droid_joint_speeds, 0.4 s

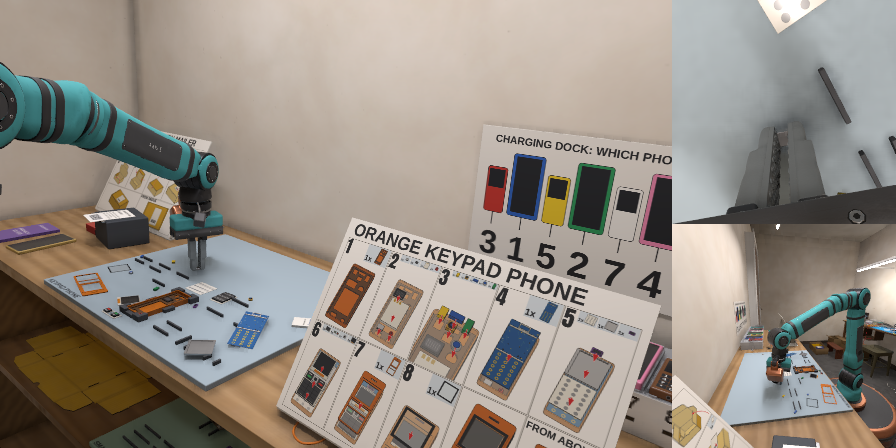R joints -18 5 108 0 67 -52, 654 191 29, 0 0 -100, -94 35 0, 8. Base. Camera -113 -776 496, 77 57 -28, 61 -79 5

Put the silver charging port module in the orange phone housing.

[0.02, -0.31, 0.20, 0.00, 0.12, -0.20, 0.94, 0.000, 0.000, 0.000]
